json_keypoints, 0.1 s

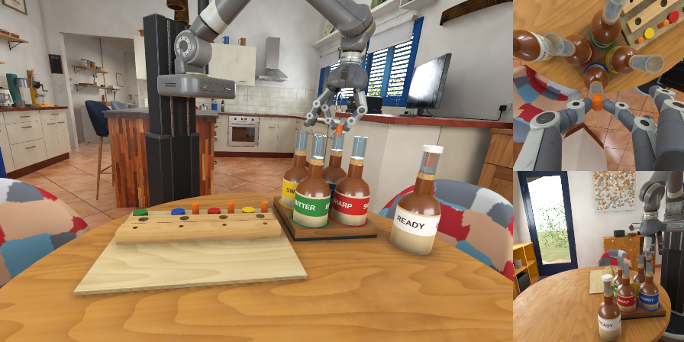R 666 84 301, -3 -1 -100, -98 -18 3, 16, tips 0 -23 175, 30 95 176, 0 16 177, -30 95 176. Camera 936 -707 348, -58 77 -26, 79 61 5
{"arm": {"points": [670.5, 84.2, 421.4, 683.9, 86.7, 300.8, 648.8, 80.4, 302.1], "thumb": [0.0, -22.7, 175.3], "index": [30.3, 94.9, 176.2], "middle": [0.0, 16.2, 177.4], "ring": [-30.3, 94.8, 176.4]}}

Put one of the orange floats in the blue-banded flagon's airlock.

{"arm": {"points": [670.6, 84.4, 420.2, 683.3, 86.8, 299.7, 649.7, 80.5, 300.9], "thumb": [0.0, -23.3, 175.3], "index": [30.3, 94.6, 176.3], "middle": [0.0, 16.3, 177.5]}}
